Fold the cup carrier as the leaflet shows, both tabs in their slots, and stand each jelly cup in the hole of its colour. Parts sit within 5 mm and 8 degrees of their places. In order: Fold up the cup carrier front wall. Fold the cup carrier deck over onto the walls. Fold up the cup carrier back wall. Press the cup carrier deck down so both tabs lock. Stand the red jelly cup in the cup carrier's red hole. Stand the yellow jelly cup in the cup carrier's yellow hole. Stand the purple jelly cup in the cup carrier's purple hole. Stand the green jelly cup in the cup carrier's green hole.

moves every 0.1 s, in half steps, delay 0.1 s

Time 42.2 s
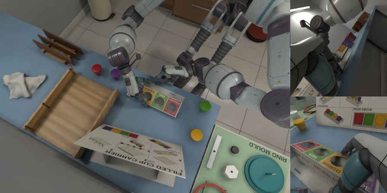C566 R504732356560580503487514402085t522486652i521630653m509554593e482724488 L522736375439570464578561485000t530445600i526440654m508446593e621652303

Rm500501500 Li505524488
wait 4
Rm500499500
hold
hold
hold
Rm499500501
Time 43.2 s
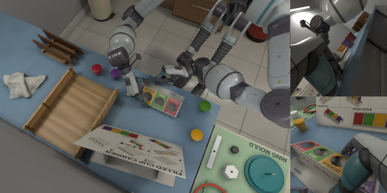C566 R504732357560580503487514402085t522486652i521630653m508554593e482724488 L522736375439570464578561485000t530445600i526440654m508446593e621652303

hold
hold
Rm500500501
hold
hold
Rm501500501
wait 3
Li505524488
hold
hold
R499506498
R498506501502500499500
R500506506m499500500
